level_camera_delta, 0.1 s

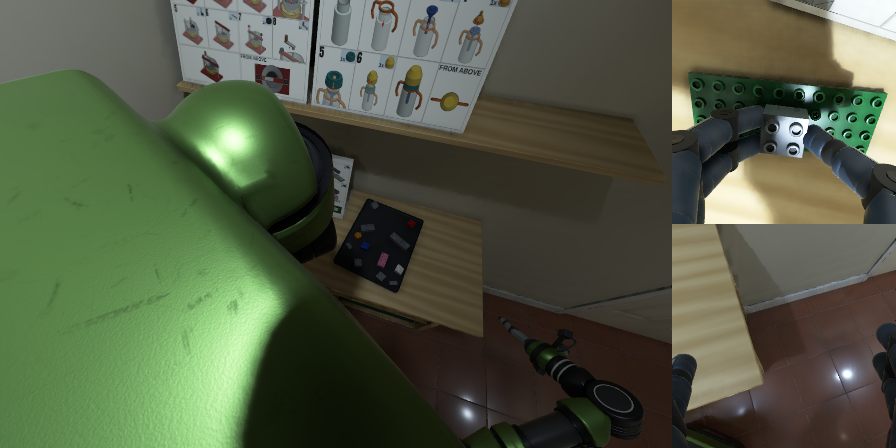R 587 751 58, 43 76 49, 83 -13 -54, 126, tips 0 -75 146, 12 74 147, -12 74 147. L -234 917 591, 0 100 -1, 99 0 -13, 25, tips 0 21 144, 12 -21 146, -12 -22 146. Base. Head 58 59. Camera 1805, 0 86 51, 100 0 0

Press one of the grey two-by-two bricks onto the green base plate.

R500500500500500500500 L501507500500500500485t500479492i500520493m500518494 B500500500
